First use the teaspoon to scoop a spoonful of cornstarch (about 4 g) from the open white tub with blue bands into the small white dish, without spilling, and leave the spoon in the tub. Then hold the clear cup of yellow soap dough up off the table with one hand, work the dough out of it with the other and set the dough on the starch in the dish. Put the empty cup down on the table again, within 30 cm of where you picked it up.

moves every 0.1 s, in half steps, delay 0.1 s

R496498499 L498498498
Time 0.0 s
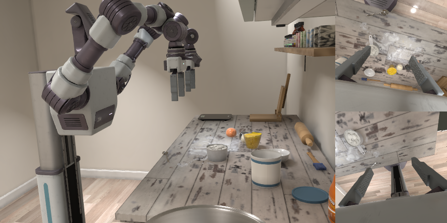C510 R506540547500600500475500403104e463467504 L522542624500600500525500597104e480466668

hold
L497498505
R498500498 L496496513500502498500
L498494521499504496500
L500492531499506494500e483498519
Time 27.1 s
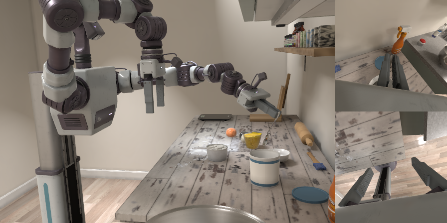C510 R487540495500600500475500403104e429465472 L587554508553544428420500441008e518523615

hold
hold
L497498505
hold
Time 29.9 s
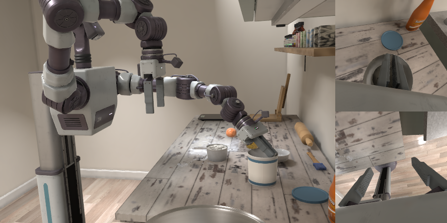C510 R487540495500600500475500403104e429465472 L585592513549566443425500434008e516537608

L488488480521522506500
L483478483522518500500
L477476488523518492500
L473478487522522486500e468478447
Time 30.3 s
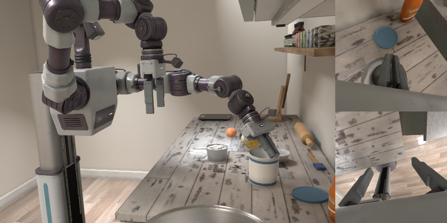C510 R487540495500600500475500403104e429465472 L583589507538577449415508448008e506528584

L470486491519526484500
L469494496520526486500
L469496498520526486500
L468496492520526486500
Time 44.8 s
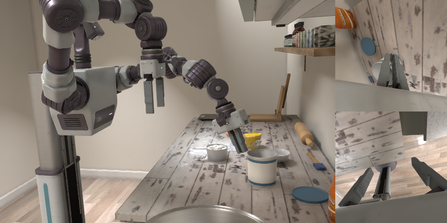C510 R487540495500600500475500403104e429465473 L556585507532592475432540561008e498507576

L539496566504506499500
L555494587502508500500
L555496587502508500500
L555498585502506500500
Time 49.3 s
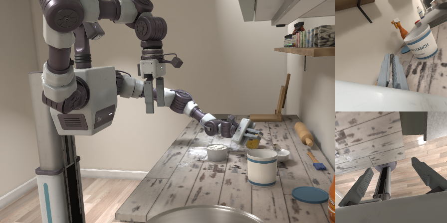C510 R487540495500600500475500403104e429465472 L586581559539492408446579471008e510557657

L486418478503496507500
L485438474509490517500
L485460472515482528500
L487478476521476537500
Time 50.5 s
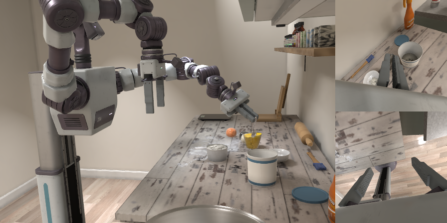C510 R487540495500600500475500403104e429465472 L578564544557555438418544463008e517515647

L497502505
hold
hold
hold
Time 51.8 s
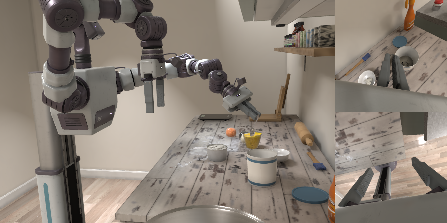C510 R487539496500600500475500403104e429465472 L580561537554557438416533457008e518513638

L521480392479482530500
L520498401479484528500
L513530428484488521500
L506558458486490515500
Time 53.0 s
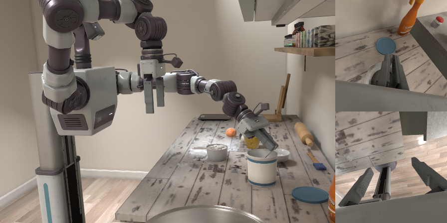C510 R486540495500600500475500403104e429465472 L584585511547560436420500441008e517531610

L495526507
hold
L497498505
hold
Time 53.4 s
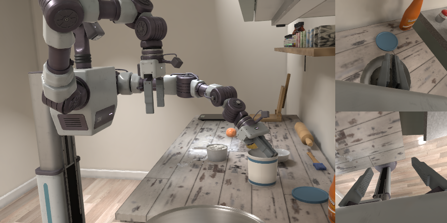C510 R487540495500600500475500403104e429465472 L584591511546562437420500441008e517534609

hold
hold
hold
L499496504
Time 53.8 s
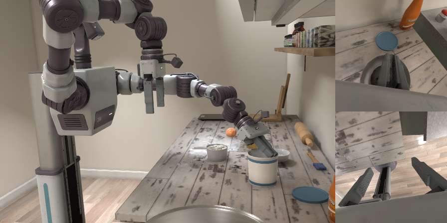C510 R487540495500600500475500403104e429465472 L584591511546562437420500441008e517534609

hold
hold
L497498505
hold
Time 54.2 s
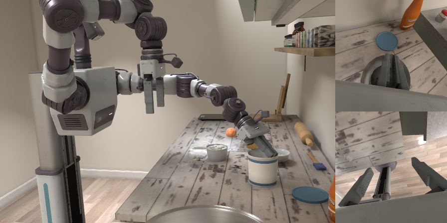C510 R487540495500600500475500403104e429465472 L584591512546562437420500441008e517534609

hold
hold
L498498502500500500516
hold
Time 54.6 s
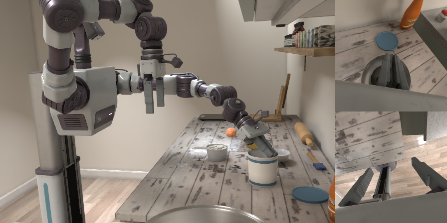C510 R487540495500600500475500403104e429465472 L584591512546562437420500441008e517534609

L496496503
hold
hold
hold
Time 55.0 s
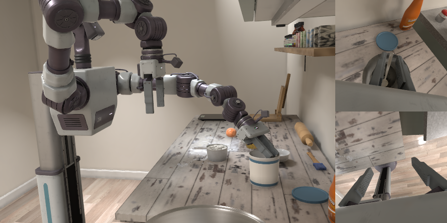C510 R486540495500600500475500403104e429465472 L584591512546562437420500441024e517534609

L494492509
L487484519
L482470526
L481462528
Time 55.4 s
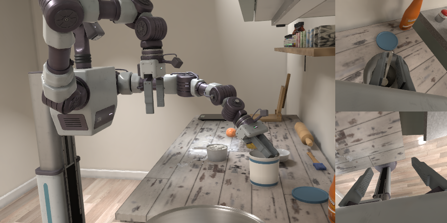C510 R487540495500600500475500403104e429465472 L582589514546562437420500440024e518532614

L482448524
L489432516
L492420510
L493416507
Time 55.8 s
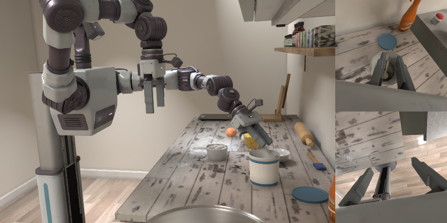C510 R487540495500600500475500403104e429465472 L580577517547562437420500440024e519524619

L493434507
L495464507
L497490505
hold
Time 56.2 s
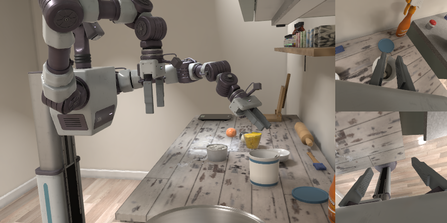C510 R486540495500600500475500403104e429465472 L579567518546562437420500441024e518519619

hold
hold
hold
hold
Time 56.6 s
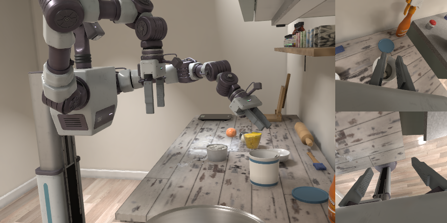C510 R487540495500600500475500403104e429465472 L579567518546562437420500441024e518519619

hold
hold
hold
hold
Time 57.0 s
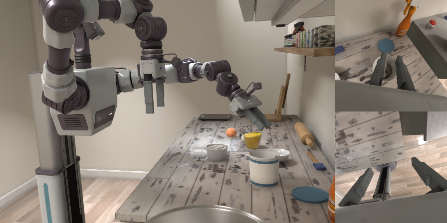C510 R487540495500600500475500403104e429465472 L579567518546562437420500441024e518519619

hold
L502498557498498498540
L506500611495498497540
L511500646493496495540
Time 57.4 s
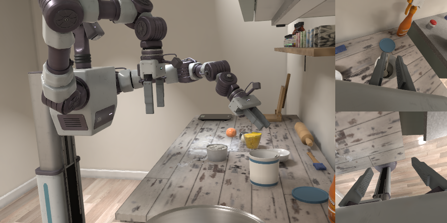C510 R486540494500600500475500403104e429465472 L580567528548561437420500440031e519520630

L509500647493496495540e490514634
L508502643495496495540e481512626
L508502639495498495540e470518626
L507506635495498497540e463520617
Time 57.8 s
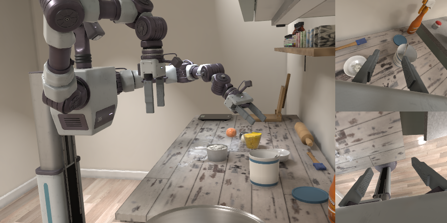C510 R487540495500600500475500403104e429465472 L582568556552557436422500438066e515523658

L509506639493496497538e456520612
L509512637493496497500e452522601
L509510637495496495500
L507520637495496495500
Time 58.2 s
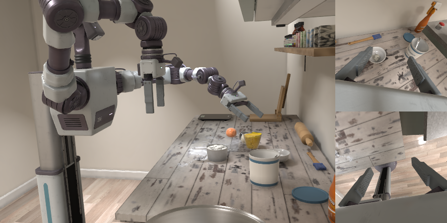C510 R487540495500600500475500403104e429465473 L584570584555553435424500435102e504527680

L508518633495498495500
L508522633495496495500
L508522633495496495500
L508528633495496495500
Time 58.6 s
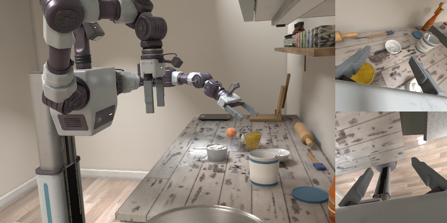C510 R487539495500600500475500403104e429465473 L585574612558548435425500434104e492532695

L507534627493496495500
L506552601
L505570568495496497500e485522509
L502582530
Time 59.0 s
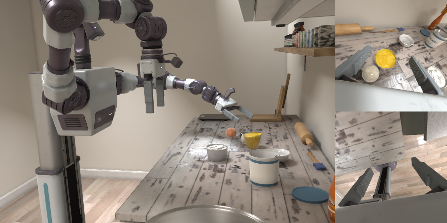C510 R486539496500600500475500403104e429465473 L587585633561544434427500432104e484536701

L498580511497498496500
L496550501
L496518501
hold
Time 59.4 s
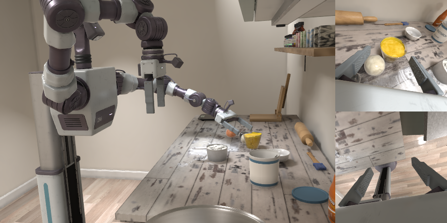C510 R487540495500600500475500403104e429465473 L587596635562542434427500431104e485540700

hold
hold
hold
L499498496
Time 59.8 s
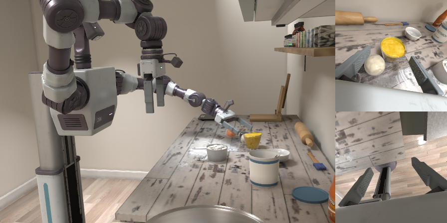C510 R487539495500600500475500403104e429465473 L587596635562542434427500431104e485540700

L499496494
L499496492
hold
hold
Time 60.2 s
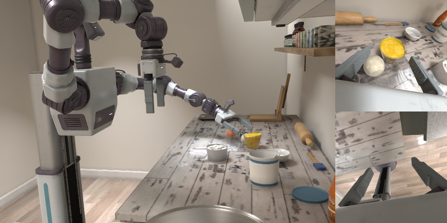C510 R487540495500600500475500403104e429465473 L587596634562542434427500431104e485540700

hold
L506508487
L511520473
L518526464
L520524466
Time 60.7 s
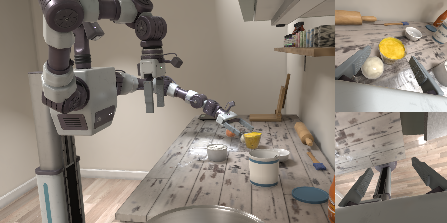C510 R487539495500600500475500403104e429465473 L589599631562542434427500432104e489543696

L522522467
L523522469
L525520469
L523518471
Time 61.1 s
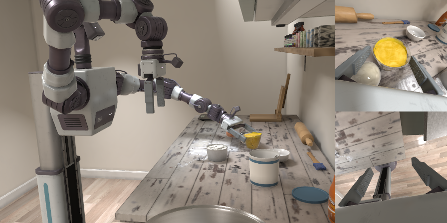C510 R487540495500600500475500403104e429465473 L594604624562542434427500432104e495547690

L515510481
hold
L498498500
L496498499500500500470
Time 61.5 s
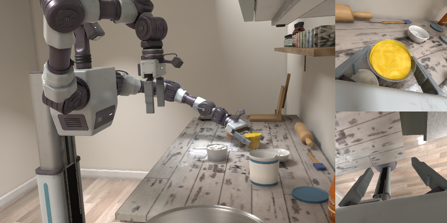C510 R487540495500600500475500403104e429465473 L597606621562542434427500431104e497548687

hold
hold
hold
hold
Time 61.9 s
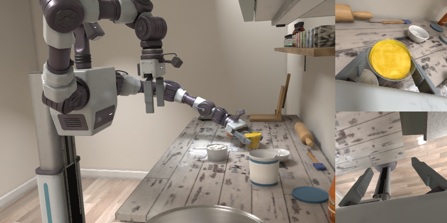C510 R487539495500600500475500403104e429465473 L597606621562542434427500431085e497548687

hold
hold
hold
hold
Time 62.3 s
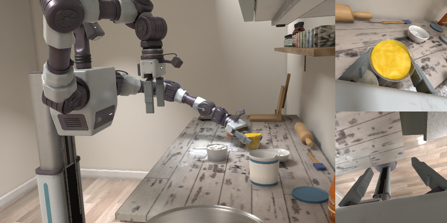C510 R487540495500600500475500403104e429465473 L597606621562542434427500431081e497548687

R504508497490480502500 L496462501
R511516496479458506500e539476546 L496424501
R516520497471446509500e544462571 L500394498
R516518499471446509500e542466572 L493402493
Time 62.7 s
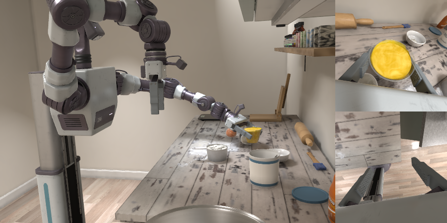C510 R489542495498600490493490401104e432463476 L597597621562543434427500431081e496545689

R518520497471446509500e542478563 L488408478500496498500
R519520494473448509500 L473420452
R519520492473448509500 L462446426502494500500
R519518494473448509500 L450472406500496500500
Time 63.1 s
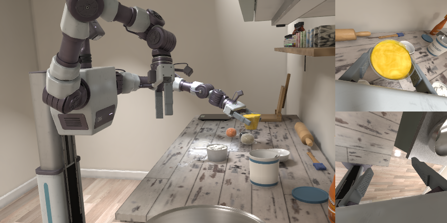C510 R493546494499595468535470411104e441458491 L593580613563542435429500430081e494535692

R522518496471446507500 L448490398500494500500
R522518498471446507500 L447496400500494500500
R524518500471446509500e533500545 L447496400500494500500e532502464
R524516500473446509500e533502545 L445498398500494500500e536502455
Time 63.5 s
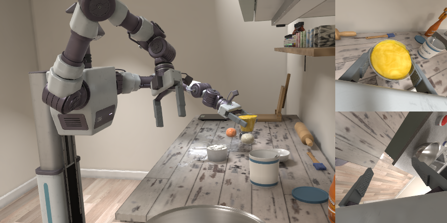C510 R499550494509586450567458439104e448457501 L583579593566543439432500427081e498536687

R524516500473448509500e530504539 L447498400500494500500e539506448
R524516500473448509500 L447500400500494500500e540512442
R525518502473448509500 L446500398500496498500e542510429
R525516502473448507500 L447498400500494498500
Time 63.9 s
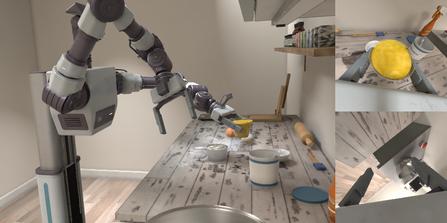C510 R504554494524577441586455476104e453458508 L573579573569542442435500424081e506538676

R525516503471446507500 L446498398500494500500
R525516503471446509500 L447500402500494500500
R525516505473448509500 L448508404500494500500
R528516507473448509500 L450520408500494500500e531518403
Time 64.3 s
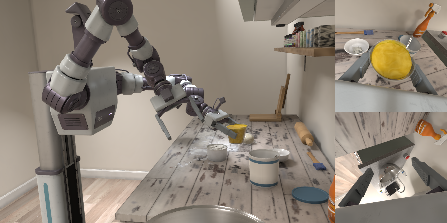C510 R510557495540568439590459514104e457460512 L564580555571542443438499422081e513539663

R526518509473446509500 L463538430e517526417
R526518509471446509500 L476556456
R525518512471448509500 L487568484
R525516516471448509500e526530487 L496570499
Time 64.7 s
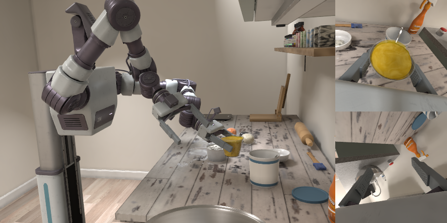C510 R516561497560559446577473557104e464466513 L558591542573543446441500420081e516546647

R525518516473446509500e522530474 L496572501
R525518514473446507500 L498566502
R525520512473446507500 L496550499
R520518510475450507500e504546410 L498528502
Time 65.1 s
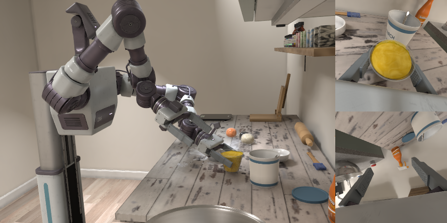C510 R522566500575554461551492586104e468472506 L558604542573543446441500420081e515553645

R512510508483468505500e496536425 L498510498
hold
R497498505
hold
